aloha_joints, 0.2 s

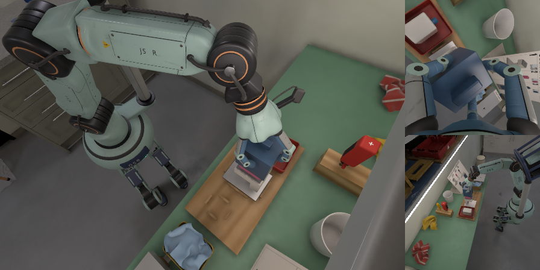R joints -38 11 77 -20 61 91, 500 299 285, 42 8 -90, 62 -76 22, 64, tips 0 -48 146, 22 13 145, -40 23 146. Torso joints 156. Base. Camera 576 101 722, -44 22 -87, 63 77 -12
[-0.660, 0.196, 1.346, -0.352, 1.057, 1.584, 0.45, 0.000, -0.048, 0.146, 0.022, 0.013, 0.145, -0.040, 0.023, 0.146, 0.156, 0.000, 0.000, 0.000]

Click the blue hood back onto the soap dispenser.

[-0.656, 0.195, 1.401, -0.358, 1.005, 1.599, 0.35, 0.000, -0.014, 0.137, -0.006, -0.004, 0.129, -0.002, -0.005, 0.127, 0.156, 0.000, 0.000, 0.000]
